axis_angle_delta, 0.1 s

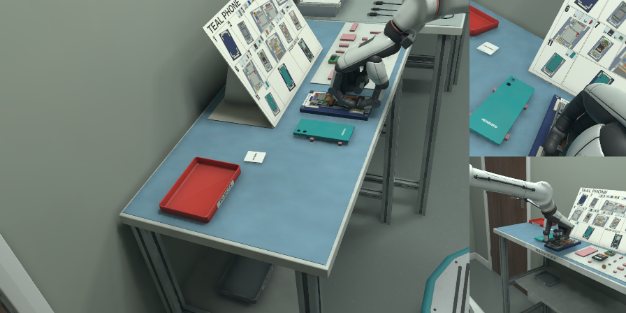R 535 -13 13, -2 17 -98, 100 0 -2, 0, tips 24 51 155, 26 80 157, 9 62 98, -14 58 87, -31 57 79. Base. Camera 300 976 710, 41 -66 -63, -90 -41 -15

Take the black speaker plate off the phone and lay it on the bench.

position: 0.0 0.0 0.2; rotation: -0.04 1.00 0.00 0.5; thumb: 0.0 0.4 -0.2; index: 0.0 -0.3 -0.1; middle: 0.0 0.0 -0.1; ring: 0.0 0.0 -0.1; little: 0.0 0.0 0.0
base: 0.0 0.0 0.0
